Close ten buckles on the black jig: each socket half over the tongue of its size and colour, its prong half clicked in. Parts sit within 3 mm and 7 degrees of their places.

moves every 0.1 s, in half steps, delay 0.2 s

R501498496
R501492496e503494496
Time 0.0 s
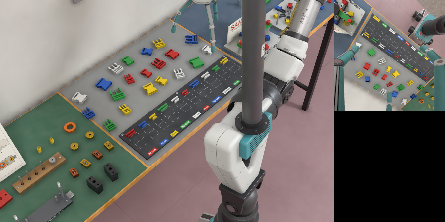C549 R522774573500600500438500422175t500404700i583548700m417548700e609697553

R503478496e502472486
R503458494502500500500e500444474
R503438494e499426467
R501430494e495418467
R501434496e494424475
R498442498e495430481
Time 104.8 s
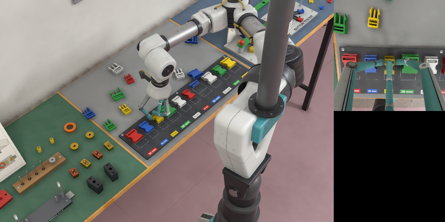C549 R481835528492599508596505528025t500480699i517512700m514492683e552759581

R501510496
hold
R500504498
hold
hold
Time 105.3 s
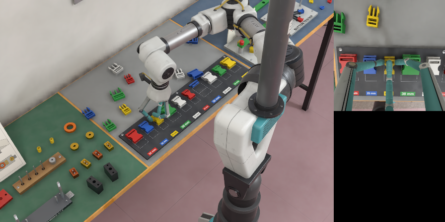C549 R481838528492599509596505528025t500480699i517512700m514492683e552760581

hold
Rt500494500i505503500
Rt500490500i509505500
Rt500487500i512507500
Rt500495500i505502500
Rt500503500i499499500
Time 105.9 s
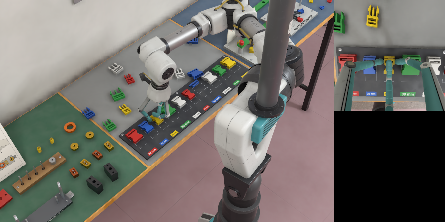C549 R481838528492599509596505528032t500474699i521514699m514492683e552760581

Rt500508501i495498501
Ri493497501
Rt500502500i498498500
Rt500498500i501500500
Rt500497500i503501499
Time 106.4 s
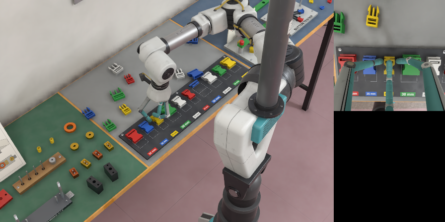C549 R481838528492599509596505528030t500476700i521513700m514492683e552760581

Ri502501500
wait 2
R500480498
R505462505498502500500
R520452531498504498500
R542454563497508495500
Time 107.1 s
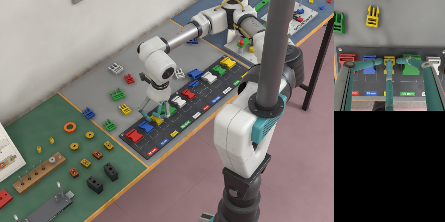C549 R481837528492599509596505528033t500474700i523514700m514492683e552760581

R561470594495510495500
R575482614495512495500
R581492623495512495500e644468511
R583496625495512493500
R581498625495512493500
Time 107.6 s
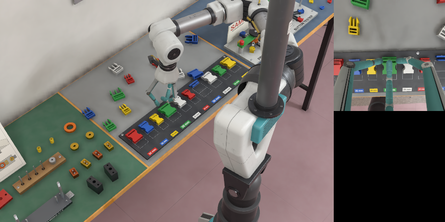C549 R491830544495600506597504522033t500474700i523514700m514492683e567755585

R581498625495512493500
R581498625495512495500
R581498623495510495500
R577502614495510495500
R566506600495510495500
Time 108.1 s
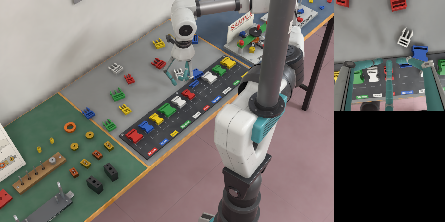C549 R507830569499600502599500514033t500474700i523514700m514492683e592750584

R548514576497510495500
R533518549496508497500
R518516527
hold
hold
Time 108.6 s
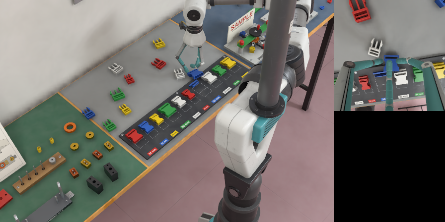C549 R518833587502600498600498507033t500474700i523514700m514492683e605748581

hold
hold
Rt500490500i508504500m511494490
hold
Rt500493500m509495491
Rm505497492
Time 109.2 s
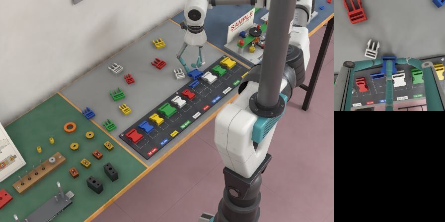C549 R519834588502600498600498507038t500471700i525514700m516491681e605748581

Rm503498493
Rm503498493
Rm503499493
Rm502499494
hold
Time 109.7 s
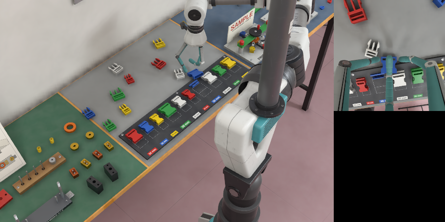C549 R519834588502600498600498507056t500464700i531518700m527484666e605748581

hold
R501504492504502503500
R504512488507502505500
R506518487
R506518489
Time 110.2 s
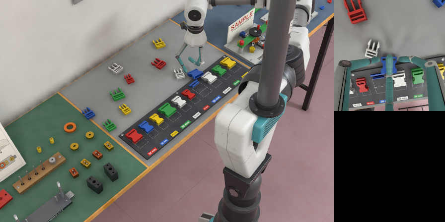C549 R519834588501600499600499506057t500464700i531518700m529483660e605748581

R505516491
R503512494
hold
R501502496
hold
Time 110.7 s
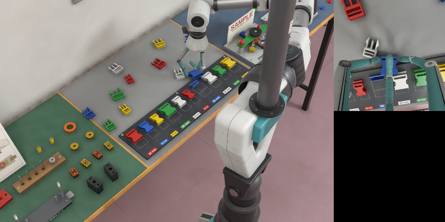C549 R520838586500600501600500506057t500464700i531518700m529483660e607749580

hold
hold
Rt500507500i494497500
hold
hold
Rt500505499i494496499
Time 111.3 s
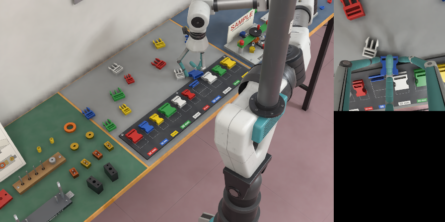C549 R520838586500600501600500506053t500468700i528517700m529483660e607749580

Rt500507499i492493498
Rt500509499i490490498
Rt500510499i489488497
Rt500510498i487485496
Rt500511497i486483495
hold
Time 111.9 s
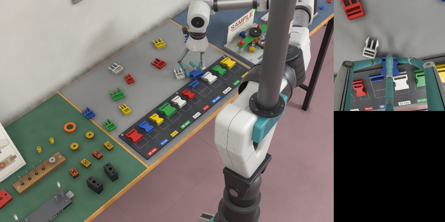C549 R520838586500600501600500506051t500470700i527517700m529483660e607749580

hold
hold
R501480496502498502500
R501464490506496503500
R505450462515490510500
R512452429522482513500
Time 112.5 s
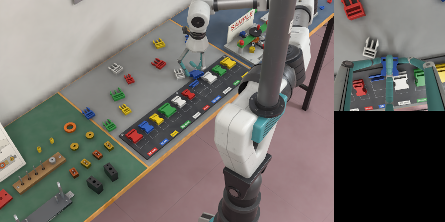C549 R520837586499600501600501506050t500470700i526517700m529483660e607749580

R516472405528476518500
R516494399529474520500
R512516419525478520500
R508524447518482517500
R504520470
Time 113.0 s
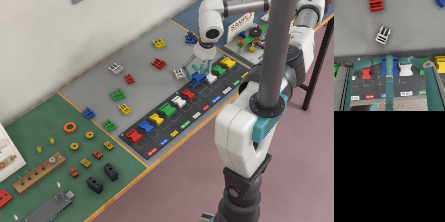C549 R522831573487598517597509520050t500470700i526517700m529483660e616745577

R502512486503494505500
R501504494502498502500
hold
hold
hold
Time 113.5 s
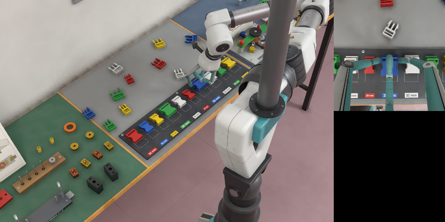C549 R522835569480596522595514527050t500470700i526517700m529483660e619745575

R500498498
R500502498
R500506500
R500508498502500500500
R500510498
R500510498
R500510498
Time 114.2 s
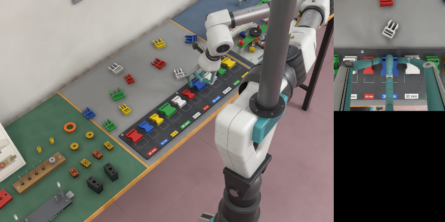C549 R522836569480596522595514527050t500470700i526517700m529483660e620745575

R500510498
R501508496
hold
hold
hold
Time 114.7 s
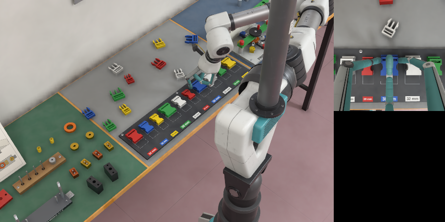C549 R522838569480595522595514527050t500470700i526517700m529483660e619746575

Rt500485500i510506500
Ri514508500
Rt500484500i514509500
Rt500497500i505503500
Rt500504500i500501500
Rt500509500i496500500
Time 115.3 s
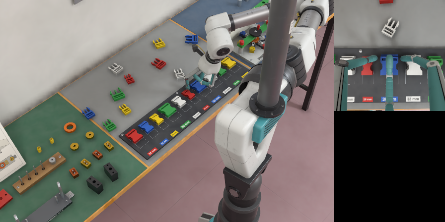C549 R522839569480595522595514527066t500456700i535521700m529483660e619746575

Ri493499501
Rt500502500i494498500
Rt500498500i499498500
Ri502499500
Ri503500500
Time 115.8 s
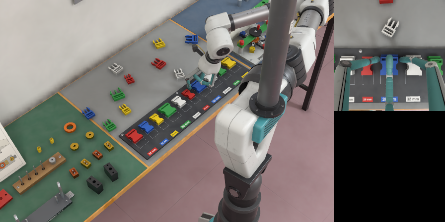C549 R522839569480595522595514527057t500464700i530520700m529483660e619746575

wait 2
R500482498500498500500
R500466502498494498500
R500450526497486495500
R502448557495478495500
R505460594495472493500
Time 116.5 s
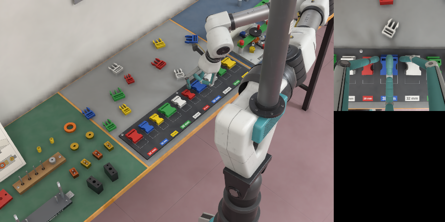C549 R522837569480595522595514528060t500462699i532519700m529483660e620745575

R508476616493468493500
R507488632493466491500
R506494638493466491500
R504496638495466491500
R506496638495466491500e469506518
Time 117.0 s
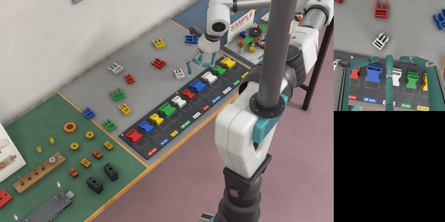C549 R523830586482597514589510545060t500462699i532519700m529483660e623743573

R507496636497466492500e454506524
R507496636497466492500
R505496634497466492500
R505498632497466490500
R505502618499466490500
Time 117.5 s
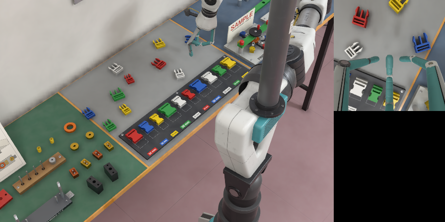C549 R524830614485599506577508564060t500462699i532519700m529483660e616744577

R504508602499468490500
R504514573501472492500
R501516547501478492500
R501512522501486494500
R501506508
